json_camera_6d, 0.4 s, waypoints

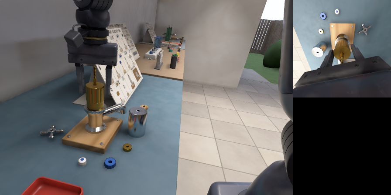R -138 -23 470, -10 90 42, -99 -5 -13, 56. Camera 1194, 11 -90 -42
{"arm": {"position": [-0.138, -0.023, 0.470], "rotation": [0.102, 0.425, -0.899, -0.990, -0.047, -0.134], "gripper": 0.056}}

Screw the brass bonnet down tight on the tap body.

{"arm": {"position": [-0.137, -0.022, 0.470], "rotation": [0.106, 0.426, -0.899, -0.989, -0.045, -0.138], "gripper": 0.016}}
